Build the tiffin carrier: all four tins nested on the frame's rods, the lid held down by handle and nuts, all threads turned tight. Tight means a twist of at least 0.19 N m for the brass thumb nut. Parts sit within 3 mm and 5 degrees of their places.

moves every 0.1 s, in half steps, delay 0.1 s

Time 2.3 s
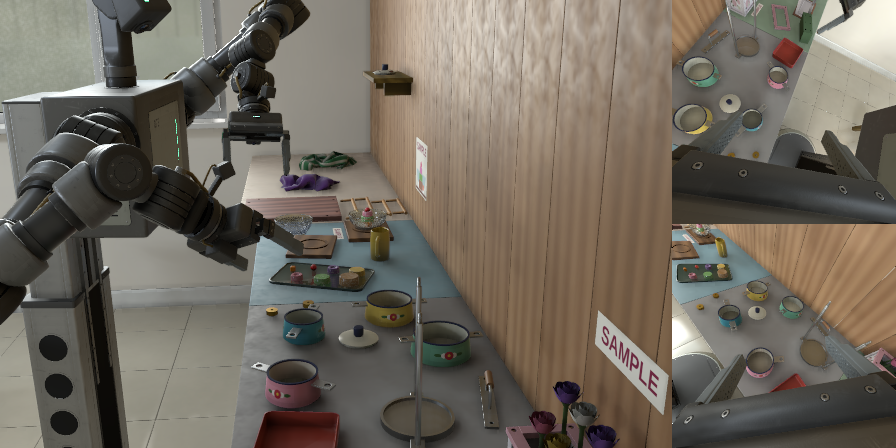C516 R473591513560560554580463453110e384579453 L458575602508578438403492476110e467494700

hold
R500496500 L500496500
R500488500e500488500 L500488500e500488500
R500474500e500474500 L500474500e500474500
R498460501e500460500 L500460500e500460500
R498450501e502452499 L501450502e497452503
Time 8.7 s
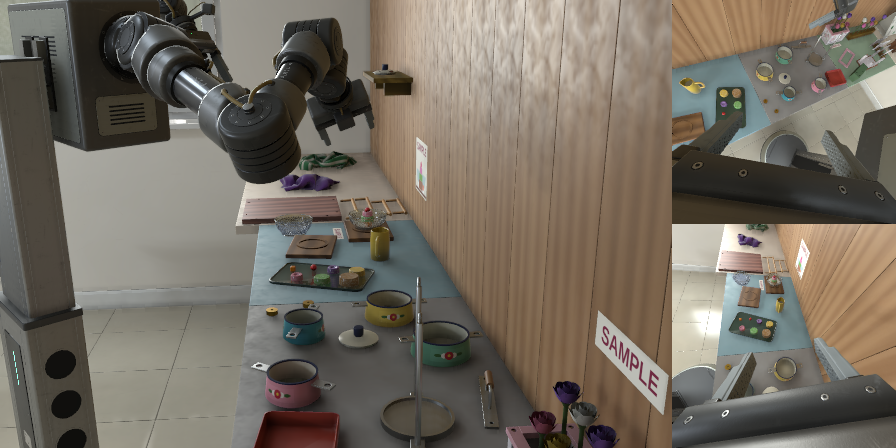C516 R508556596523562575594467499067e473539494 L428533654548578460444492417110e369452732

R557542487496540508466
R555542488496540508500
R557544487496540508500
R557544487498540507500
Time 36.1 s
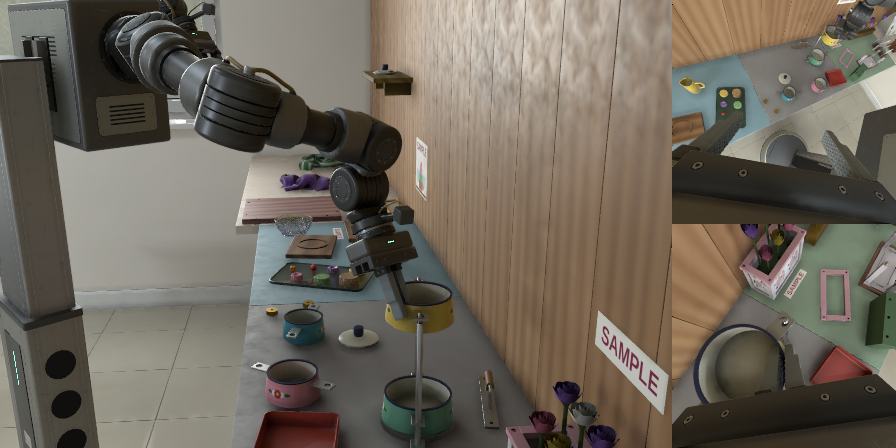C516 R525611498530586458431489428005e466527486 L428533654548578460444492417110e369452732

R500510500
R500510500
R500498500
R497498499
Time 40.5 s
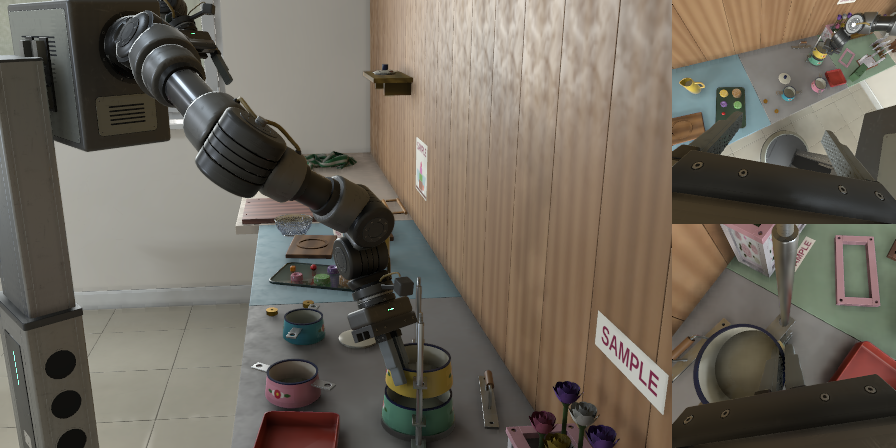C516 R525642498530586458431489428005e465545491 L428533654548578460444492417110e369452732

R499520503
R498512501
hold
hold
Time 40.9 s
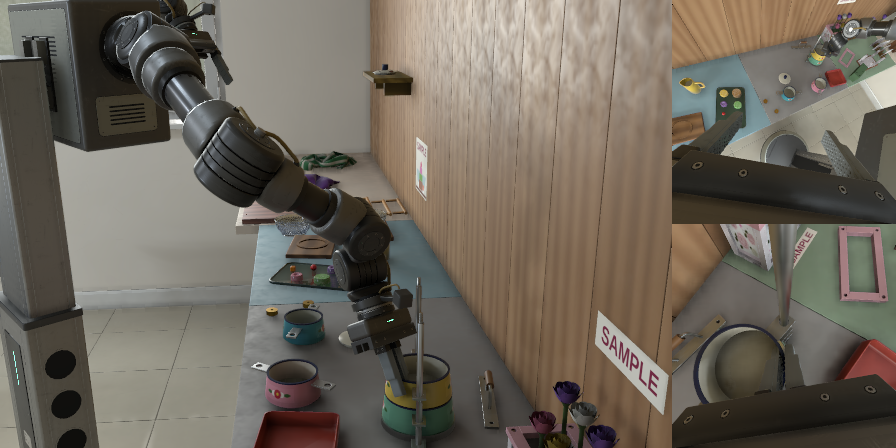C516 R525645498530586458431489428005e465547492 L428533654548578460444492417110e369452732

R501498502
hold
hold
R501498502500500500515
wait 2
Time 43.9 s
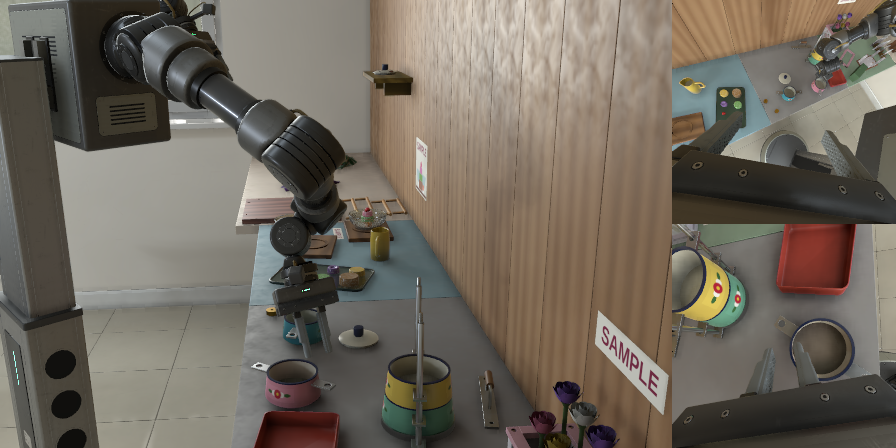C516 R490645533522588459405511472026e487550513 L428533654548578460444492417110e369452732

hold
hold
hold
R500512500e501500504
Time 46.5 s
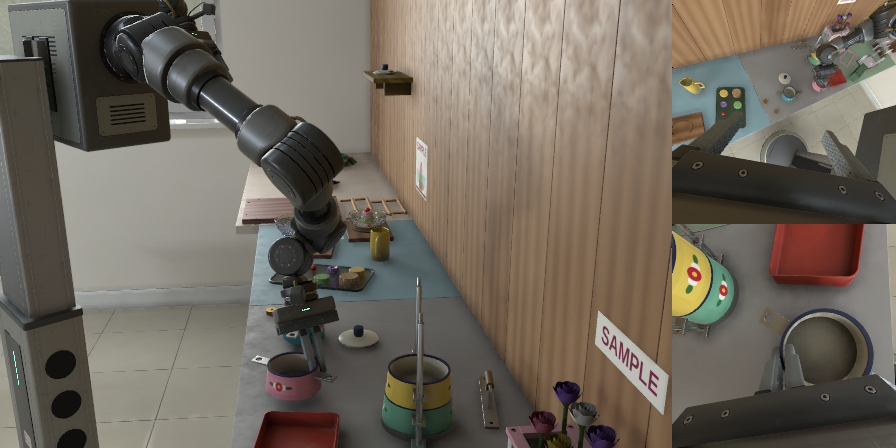C516 R490651533523589460405511469005e486551513 L428533654548578460444492417110e369452732

R509436501500472500500
R513436500498466501500
R515438501498462501500
R515440501500460500500
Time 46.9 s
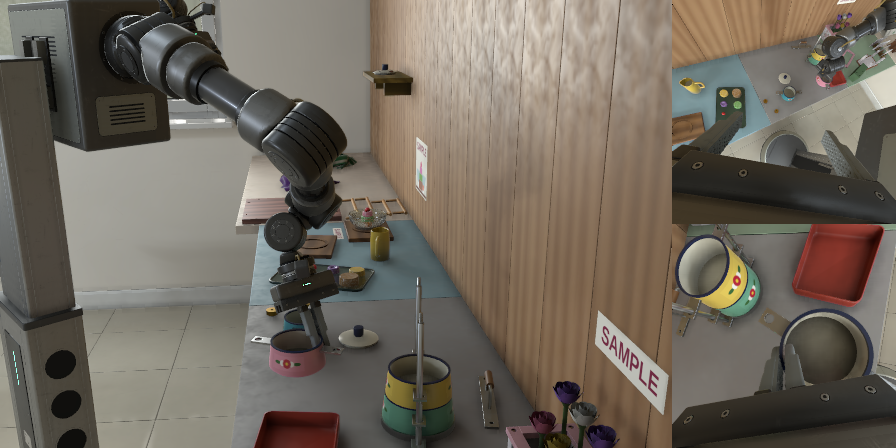C516 R492638533531589466414511450005e487542509 L428533654548578460444492417110e369452732

R513440501500460500500
R511440500500462500500
R511440502500462500500
R511440502500460500500
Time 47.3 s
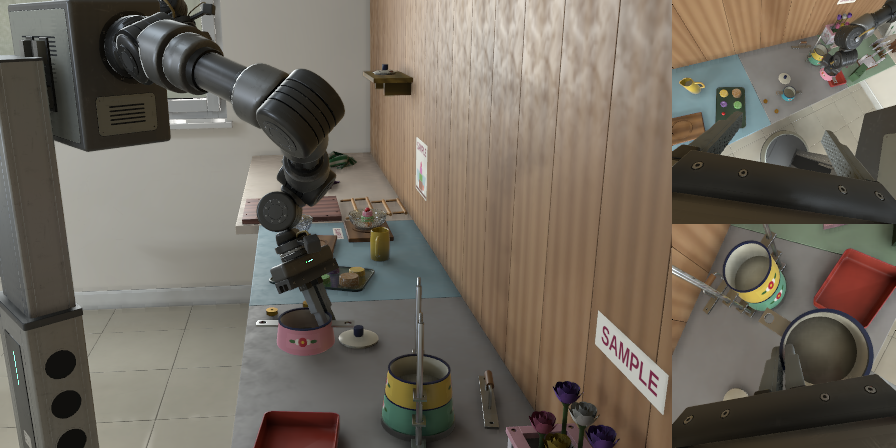C516 R495627533539588475431511429005e486528501 L428533654548578460444492417110e369452732

R511440502500460500500
R512440504500460500500
R512438504500460500500
R512438504501460502500
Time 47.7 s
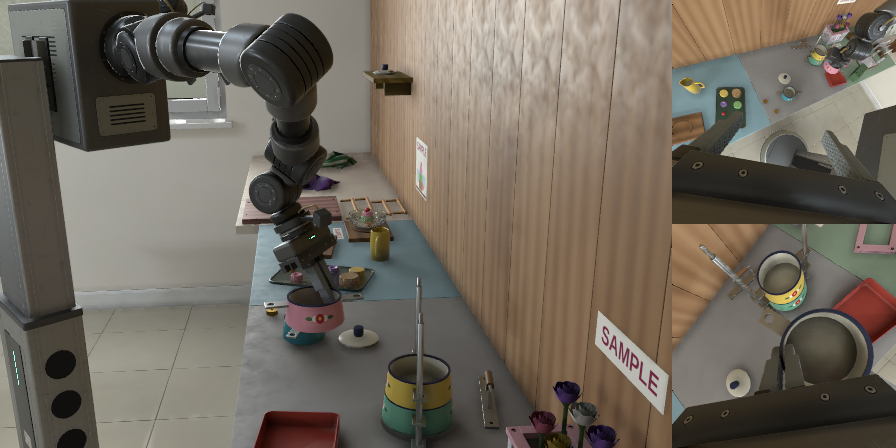C516 R497615534545588486452510413005e481507495 L428533654548578460444492417110e369452732

R514438503500462500500
R514440503502462499500
R511442502502462499500
R510446503500464500500
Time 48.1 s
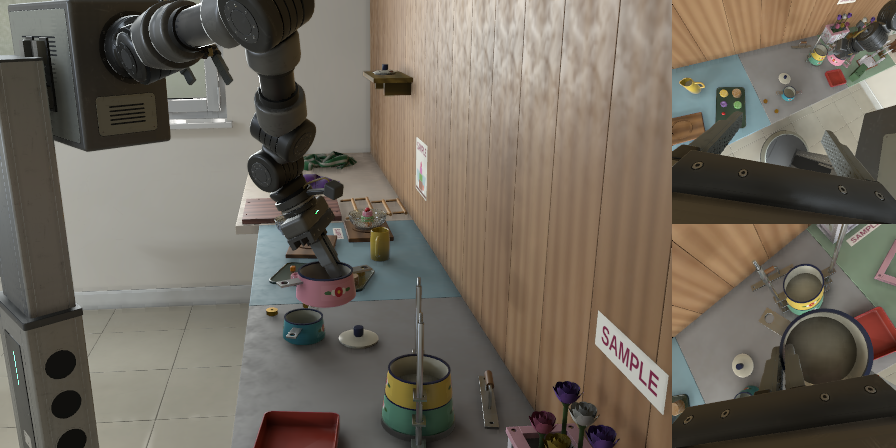C516 R500604534547589499476511404005e475490492 L428533654548578460444492417110e369452732

R507452502500468500500
R505460502500474500500
R503476501500484500500
hold
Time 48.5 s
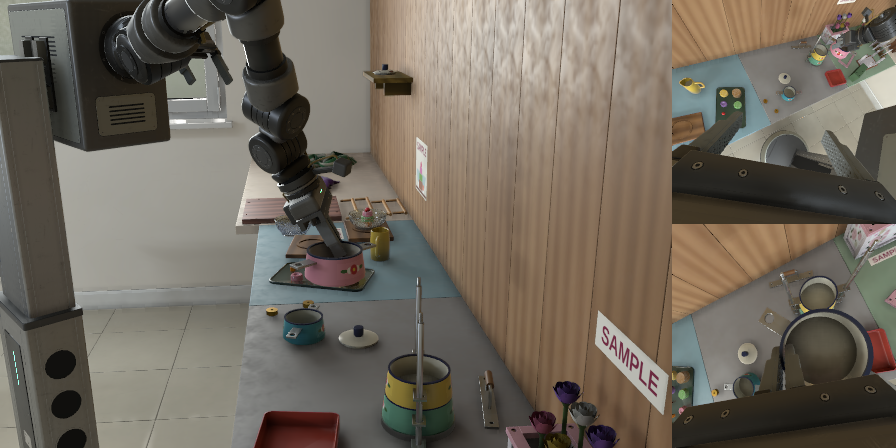C516 R501596535546588507494511401005e469480491 L428533654548578460444492417110e369452732

hold
R502500499
hold
R507498495500494500500
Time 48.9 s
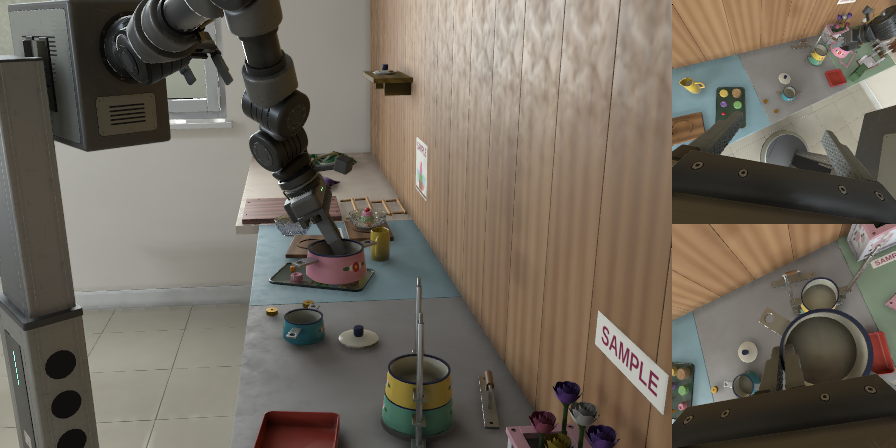C516 R501596535546588507494511401005e469480491 L428533654548578460444492417110e369452732

R519498489500484500500
R532498482500474500500e479492491
R540500476498466501500
R543500473498462501500
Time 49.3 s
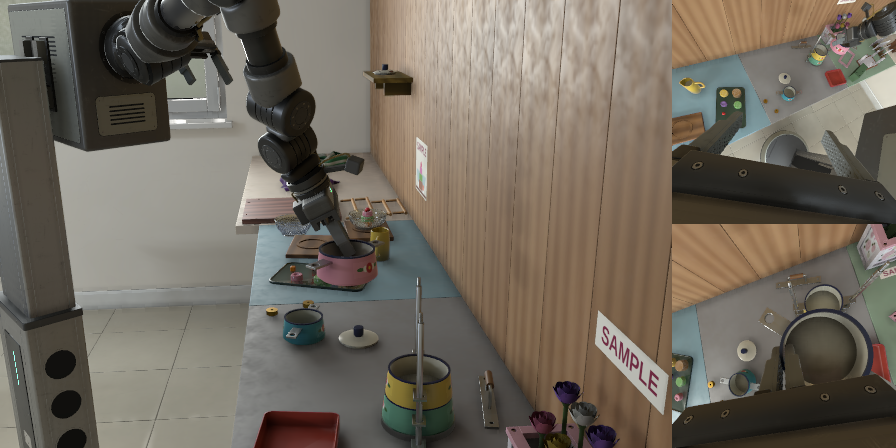C516 R506596532544589514510511401005e466479490 L428533654548578460444492417110e369452732

R544498470499460498500
R544498470499460498500
R545498472499460498500
R543498473500462500500
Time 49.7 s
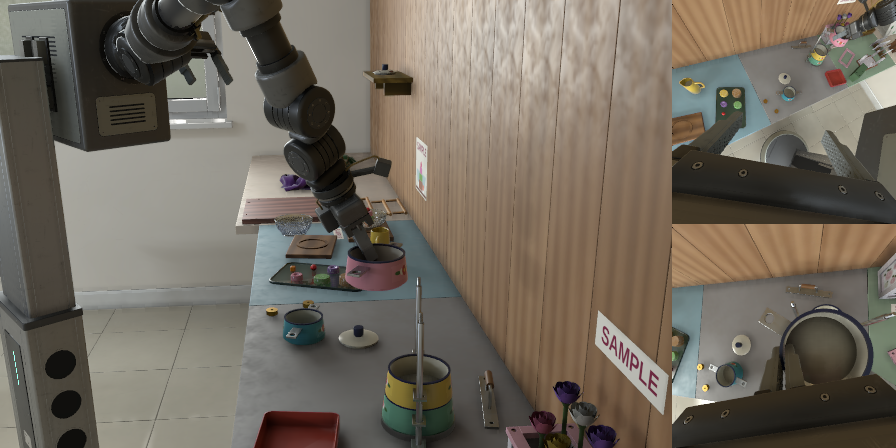C516 R515596526539588526537511408005e465478490 L428533654548578460444492417110e369452732

R543498473500462500500
R543500471499464498500
R540506474499468498500
R529520481498476501500
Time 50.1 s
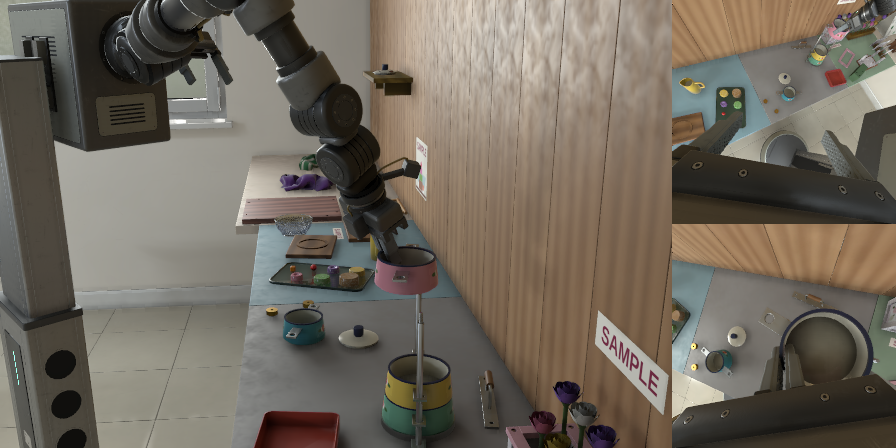C516 R524596521532588535558511419005e468481490 L428533654548578460444492417110e369452732

R517536489498484501500
R505548496
R499548498499498498500
R499534498
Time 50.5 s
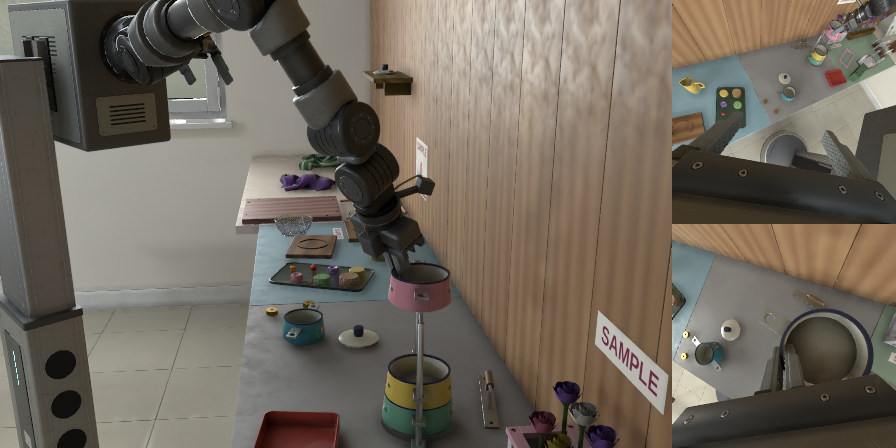C516 R526605519529588537564511424005e472488491 L428533654548578460444492417110e369452732

R498518501
hold
R498498501
hold
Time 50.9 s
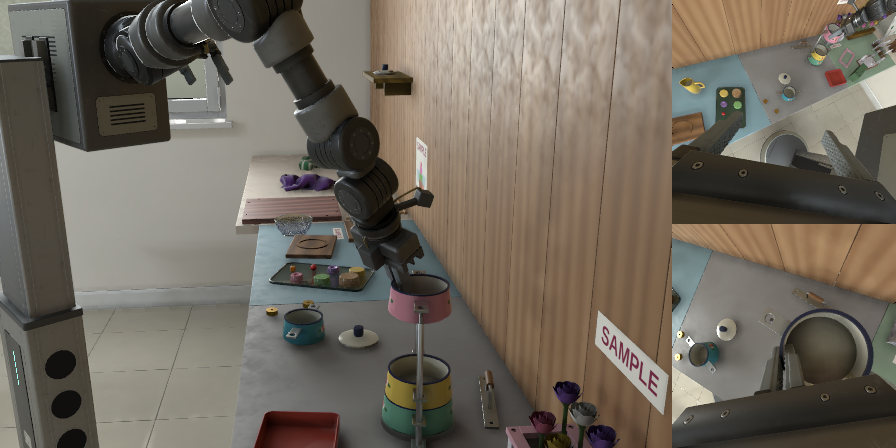C516 R526607519529588537564511424005e473490491 L428533654548578460444492417110e369452732

hold
hold
R500502500
R498506501500498500500
R498508501
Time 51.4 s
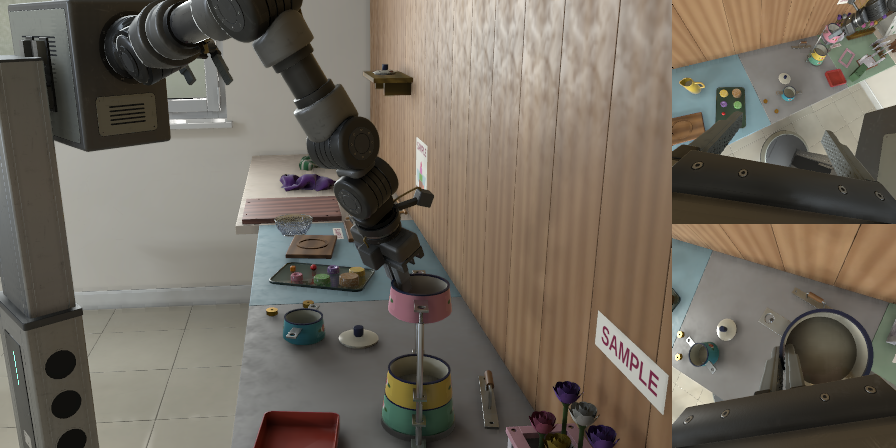C516 R526608519529588537564511424005e473491491 L428533654548578460444492417110e369452732

R498510501
R500510500
R499510498
R499510498
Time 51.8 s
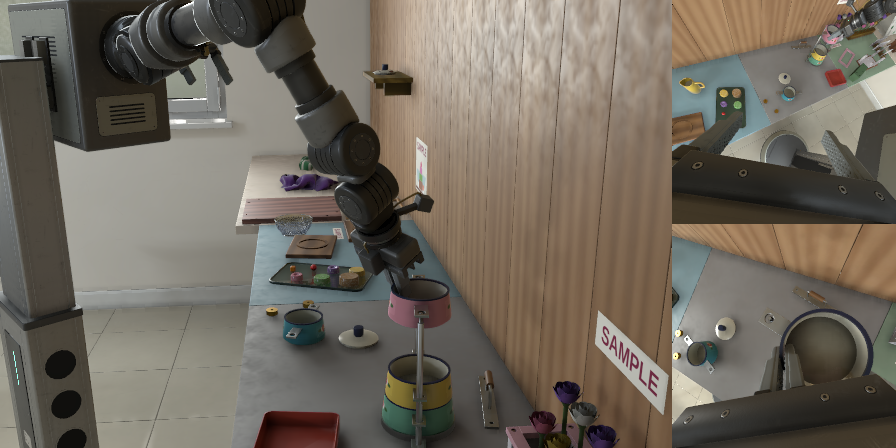C516 R526610519529588537564511424005e474493491 L428533654548578460444492417110e369452732

R498510501
R498510501
R500510500
R500510500
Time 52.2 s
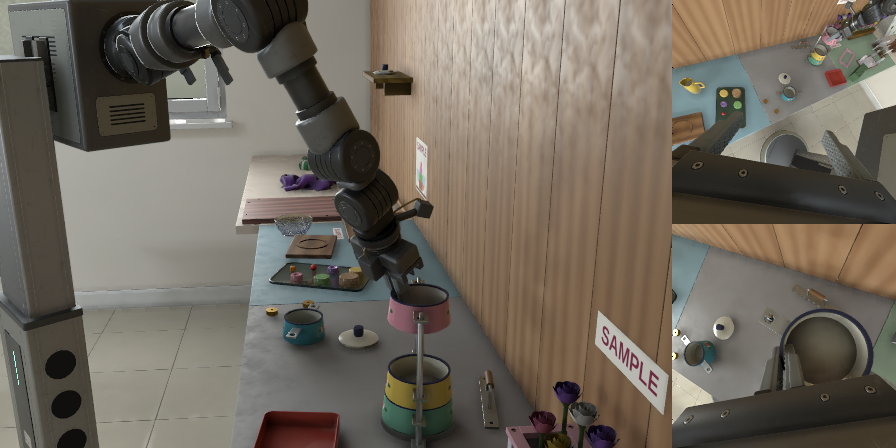C516 R526612519529588537564511424005e475494491 L428533654548578460444492417110e369452732

R500510500
R498508501
hold
hold
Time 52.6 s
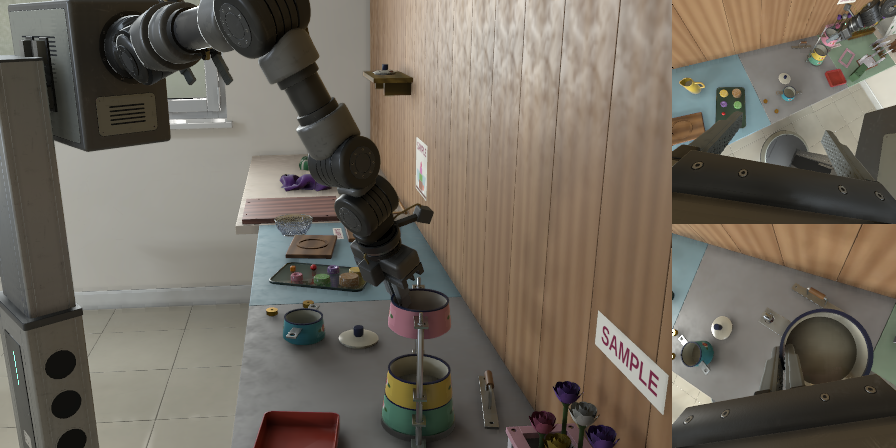C516 R526614519529588537564511424005e475496491 L428533654548578460444492417110e369452732

hold
R500520500
R500544500
R500564500
R501568502
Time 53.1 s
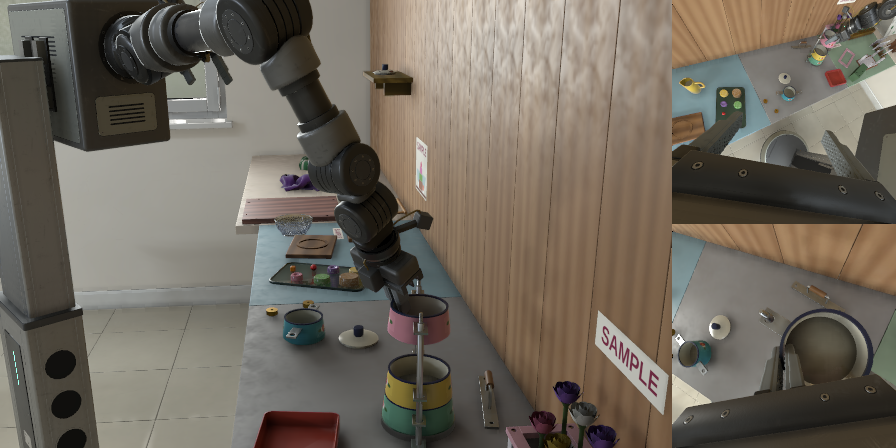C516 R526619519529588537564511424005e478502492 L428533654548578460444492417110e369452732

R500562500
R500550500
R500536500
R498526501
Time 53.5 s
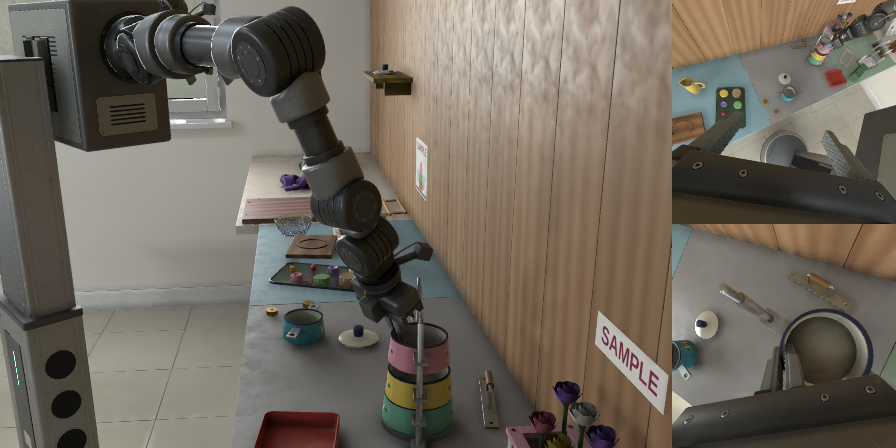C516 R526631519528588537565511424005e480512494 L428533654548578460444492417110e369452732

hold
hold
hold
R500500500
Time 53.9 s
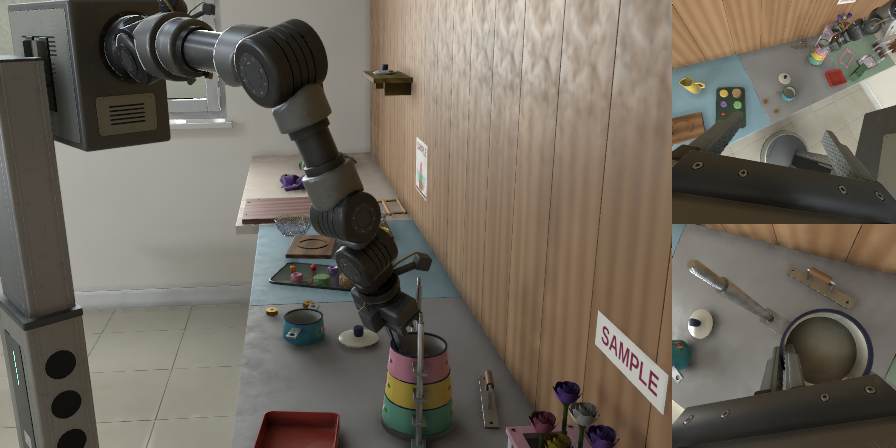C516 R526634519529588537564511424005e481513494 L428533654548578460444492417110e369452732

hold
R500500500500500500515
hold
hold
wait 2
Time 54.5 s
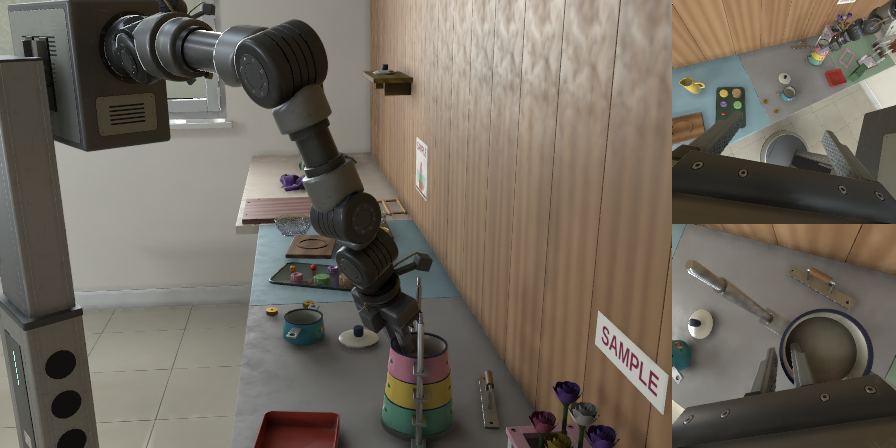C516 R526634519529588537564511424020e481513494 L428533654548578460444492417110e369452732

hold
R498486501
R498464501
R488444502
R465436504
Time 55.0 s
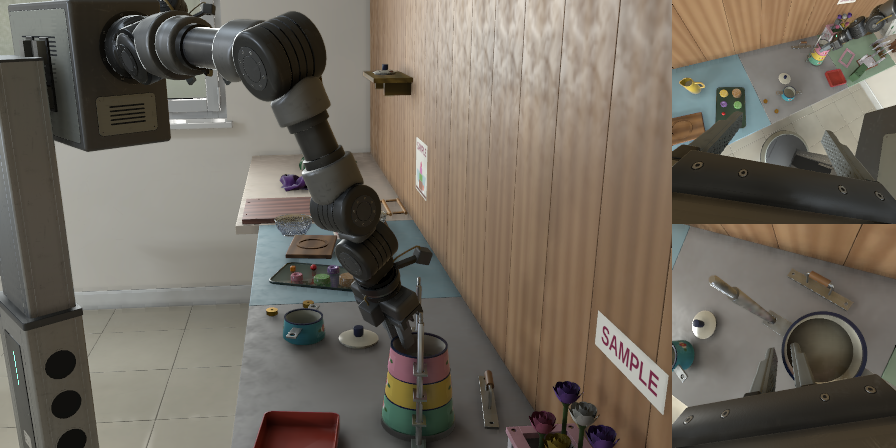C516 R525628519529588537564511424020e479508493 L428533654548578460444492417110e369452732

R438444512
R415462523502502499500
R413486546502504499506
R430506569502508499500
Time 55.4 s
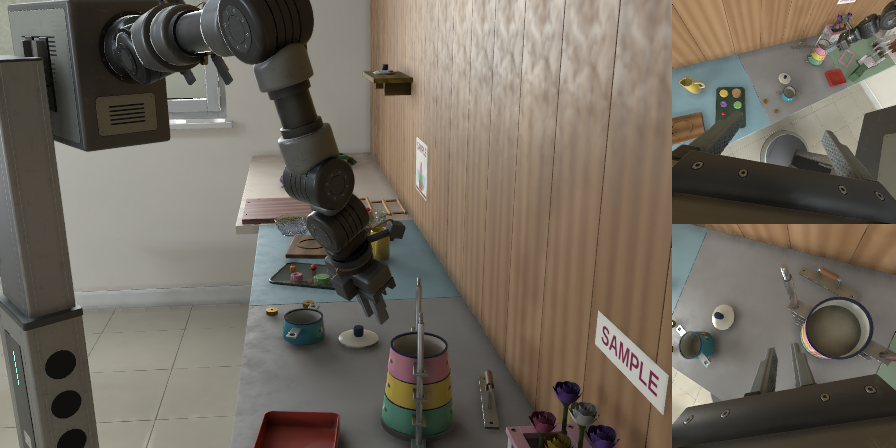C516 R511620524530588537563510423020e476497492 L428533654548578460444492417110e369452732

R448522588502510499500
R456530600502510499500
R461532600500510500500
R461532600500512500500
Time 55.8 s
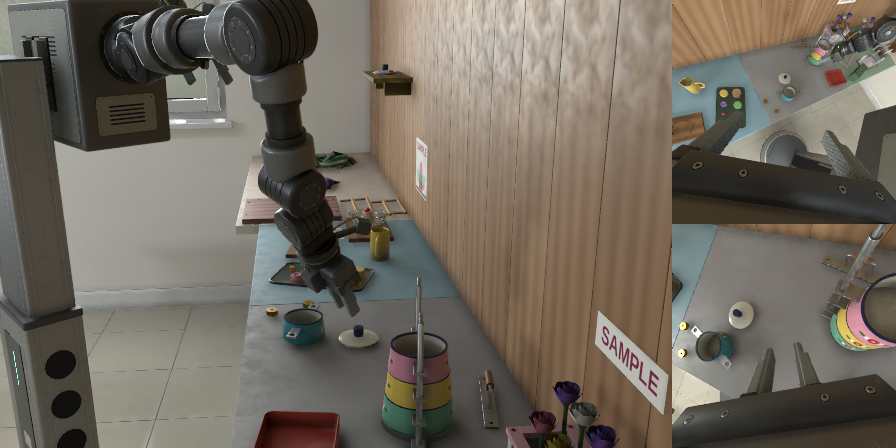C516 R502625542533588535558511419026e479506493 L428533654548578460444492417110e369452732

R460532598502512499500
R461532600502512499500
R461532600502510499500
R461532600501510497500
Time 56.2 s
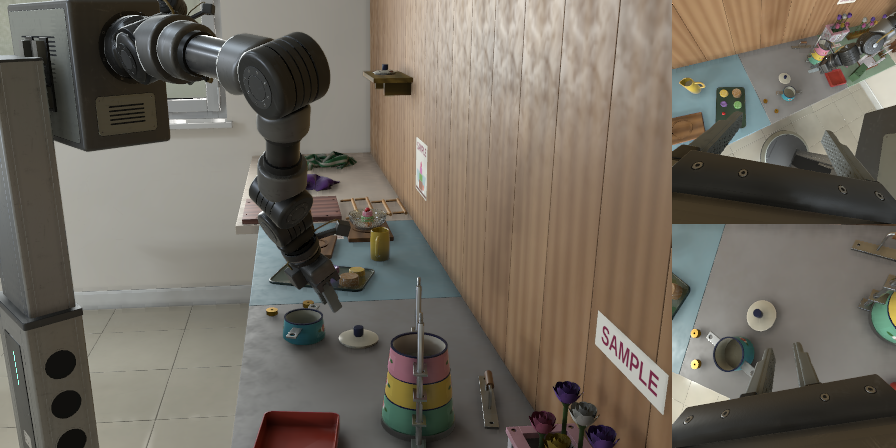C516 R494632562536587533551511415026e482522497 L428533654548578460444492417110e369452732

R461532600501512497500e519602546
R460532598499512498500
R461530600502510499500
R460532598502510499500
